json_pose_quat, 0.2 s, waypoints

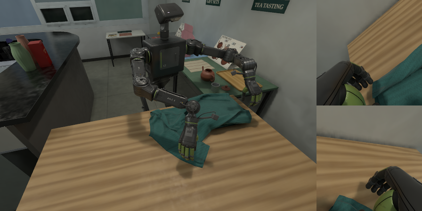R 699 -211 877, 21 7 -98, 60 -80 7, 45, tips 15 17 124, 21 77 126, 4 77 125, -13 77 122, -28 79 109. L 592 271 940, 0 0 -100, -98 21 0, 40, tips 15 -19 124, 21 -74 125, 4 -74 125, -12 -75 122, -28 -78 109. Base. Camera 979 -520 1488, -70 33 -63, 45 89 -3
{"right": {"position": [0.699, -0.211, 0.877], "rotation": [0.001, -0.942, -0.317, -0.110], "gripper": 0.045, "thumb": [0.015, 0.017, 0.124], "index": [0.021, 0.077, 0.126], "middle": [0.004, 0.077, 0.125], "ring": [-0.013, 0.077, 0.122], "little": [-0.028, 0.079, 0.109]}, "left": {"position": [0.592, 0.271, 0.940], "rotation": [0.001, -0.627, 0.779, 0.002], "gripper": 0.040, "thumb": [0.015, -0.019, 0.124], "index": [0.021, -0.074, 0.125], "middle": [0.004, -0.074, 0.125], "ring": [-0.012, -0.075, 0.122], "little": [-0.028, -0.078, 0.109]}, "base": [0.000, 0.000, 0.000]}

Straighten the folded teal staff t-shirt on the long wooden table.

{"right": {"position": [0.699, -0.212, 0.876], "index": [0.021, 0.077, 0.125]}, "left": {"position": [0.593, 0.271, 0.940], "little": [-0.028, -0.077, 0.109]}}
